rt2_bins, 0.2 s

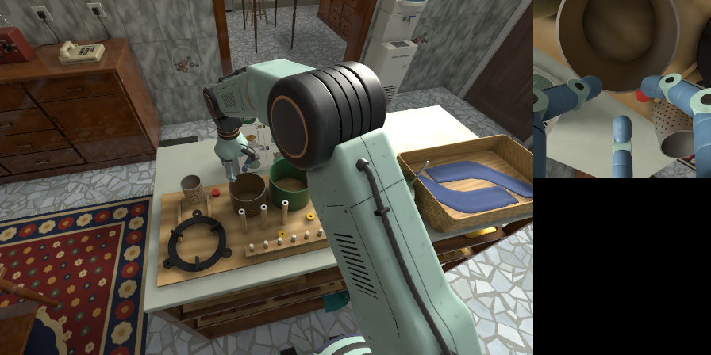R 552 186 976, -1 -1 -100, -17 99 -1, 39, tips 0 -28 146, 24 14 147, -23 14 146. Base. Head -12 50. Camera 47 194 1534, 63 -13 -77, -21 -98 0

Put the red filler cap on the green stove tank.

0 142 159 116 128 127 133 180 128 128 128 128 128 128 128 128 128 128 128 128 128 128
